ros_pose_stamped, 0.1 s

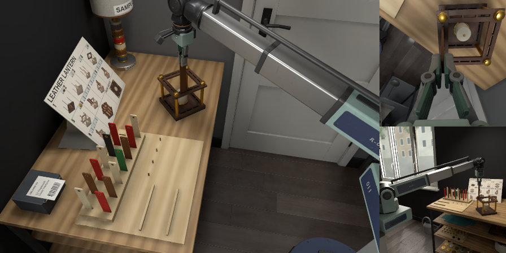R 791 -428 294, 0 0 -100, 68 -73 -1, 3. Base. Camera 604 458 917, 12 -66 -74, -98 -19 1
pose: {position: {x: 0.7910, y: -0.4281, z: 0.2944}, orientation: {x: -0.930, y: -0.368, z: 0.001, w: 0.003}}
gripper: {position: 0.0028}
base: {forward: 0.0000, left: 0.0000, turn_left: 0.000}

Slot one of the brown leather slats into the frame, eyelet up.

pose: {position: {x: 0.7919, y: -0.4285, z: 0.2824}, orientation: {x: -0.930, y: -0.368, z: 0.001, w: 0.003}}
gripper: {position: 0.0000}
